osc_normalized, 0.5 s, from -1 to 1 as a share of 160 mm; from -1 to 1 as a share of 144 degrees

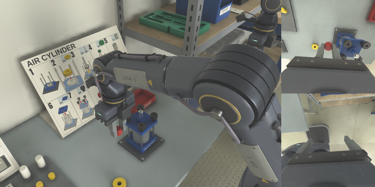R 329 -235 207, 0 0 -100, 0 -100 0, 110. L 512 285 132, 0 0 -100, 0 -100 0, 25. Base. Camera 141 588 650, 53 -58 -62, -74 -67 -1

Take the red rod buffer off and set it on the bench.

[0.000, 0.000, 0.000, 0.000, 0.000, 0.000, -1.00, 0.041, 0.295, -0.533, 0.000, 0.000, 0.000, 1.00, 0.000, 0.000, 0.000]
